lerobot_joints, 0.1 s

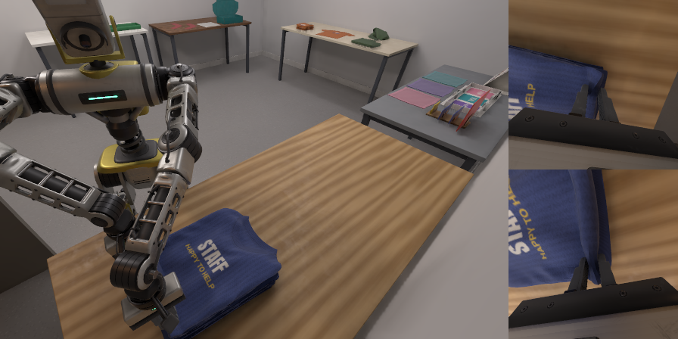R joints 101 -1 -131 83 -66 41 54, 434 48 904, 1 18 -98, 28 -94 -17, 20. L joints 82 -3 -112 25 100 -71 -135, 617 96 906, 9 7 -99, 28 -96 -4, 20. Torso joints 483. Base. Camera 858 218 1540, -72 23 -65, 29 96 2
{"right_j1.pos": 101.4, "right_j2.pos": -0.7, "right_j3.pos": -131.3, "right_j4.pos": 83.3, "right_j5.pos": -66.1, "right_j6.pos": 41.3, "right_j7.pos": 53.8, "right_grip.pos": 18, "left_j1.pos": 82.1, "left_j2.pos": -2.6, "left_j3.pos": -112.4, "left_j4.pos": 25.5, "left_j5.pos": 100.4, "left_j6.pos": -71.0, "left_j7.pos": -134.9, "left_grip.pos": 18, "t1.pos": 483.3, "forward.pos": 0.0, "left.pos": 0.0, "turn_left.pos": 0.0}

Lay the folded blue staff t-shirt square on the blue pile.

{"right_j1.pos": 101.4, "right_j2.pos": -0.7, "right_j3.pos": -131.3, "right_j4.pos": 83.3, "right_j5.pos": -66.1, "right_j6.pos": 41.3, "right_j7.pos": 53.8, "right_grip.pos": 18, "left_j1.pos": 82.2, "left_j2.pos": -2.6, "left_j3.pos": -112.4, "left_j4.pos": 25.5, "left_j5.pos": 100.4, "left_j6.pos": -71.0, "left_j7.pos": -134.9, "left_grip.pos": 18, "t1.pos": 483.3, "forward.pos": -0.2, "left.pos": 0.0, "turn_left.pos": 0.0}
